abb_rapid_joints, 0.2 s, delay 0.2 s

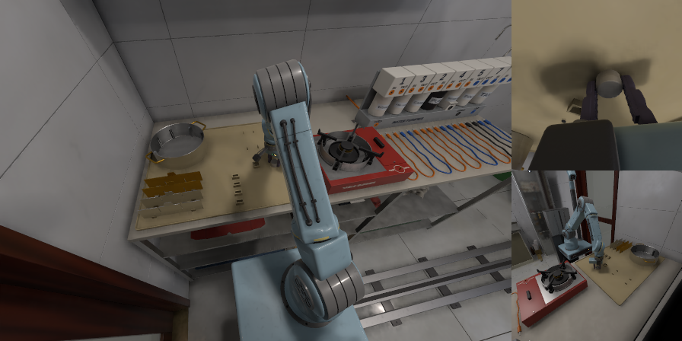R joints -12 41 -19 107 12 41 13, 561 -17 23, 1 0 -100, -71 -70 -1, 33. Torso joints 465. Base. Head -12 51. Camera 15 169 648, 62 -13 -77, -21 -98 0
MoveAbsJ [-11.8,41.3,-19.3,106.7,11.8,41.1,13.4], vmax, fine, tool0;
g_MoveTo 32.9;
Set_torso [465.2];
Set_base [0.0,0.0,0.0];
Set_head [-11.9,50.5];

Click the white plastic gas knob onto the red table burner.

MoveAbsJ [-12.9,36.5,-21.6,105.6,7.1,47.9,13.2], vmax, fine, tool0;
g_MoveTo 0.3;
Set_base [0.0,-0.1,0.0];
